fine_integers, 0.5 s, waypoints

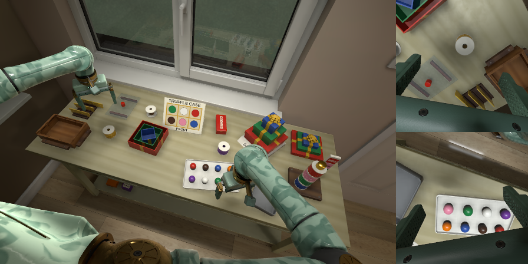R 355 -430 167, -2 3 -100, -42 90 4, 110. L 609 146 229, 0 0 -100, -50 87 0, 110. Base. Camera 62 -307 853, 61 4 -79, 14 -99 6
35466,-42986,16716,6800,-30492,-536,11000,60886,14556,22945,8094,-30317,-50,11000,0,0,0

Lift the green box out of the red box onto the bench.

45359,-25474,20299,15232,-27385,-19,11000,60914,14578,22973,8064,-30308,-24,11000,3,2,1
